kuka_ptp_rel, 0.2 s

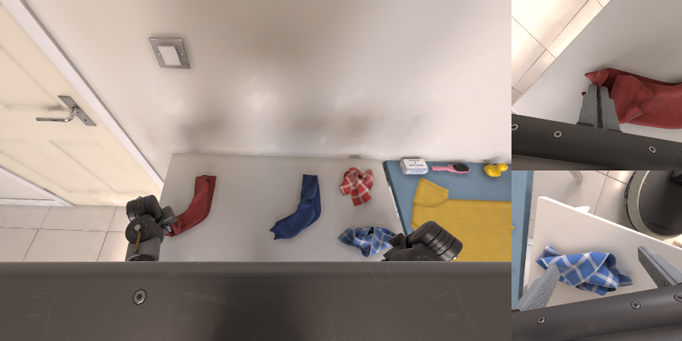R joints -15 -8 36 117 12 -101 -79, 235 -422 862, 0 0 -100, -51 86 0, 110. L joints -8 -1 11 94 8 -86 13, 345 330 776, -1 1 -100, 54 -84 -2, 3. Torso joints 929. Base. Head 0 60. Camera 116 -1 1608, 50 0 -87, 0 -100 0

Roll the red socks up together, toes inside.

R: PTP_REL {A1 0.08, A2 -0.11, A3 0.29, A4 -0.05, A5 0.08, A6 0.04, A7 -0.38}
L: PTP_REL {A1 -0.17, A2 4.23, A3 -7.47, A4 1.82, A5 2.68, A6 -3.46, A7 5.08}
L: GRIP(0.5)
